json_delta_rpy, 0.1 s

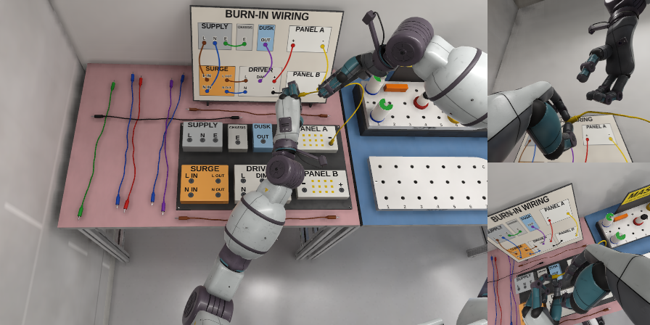R 714 -243 379, -10 76 -64, 49 -52 -70, 28, tips 22 34 154, 34 82 155, 10 82 155. L 767 -189 304, 76 -50 -41, -55 -18 -81, 0, tips 26 -44 134, 27 -69 134, 9 -56 78. Base. Camera 216 198 1201, 38 -18 -91, -28 -96 7

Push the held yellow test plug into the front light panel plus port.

{"right": {"position": {"x": 9.5, "y": 1.8, "z": -0.9}, "grip": 0.24}}
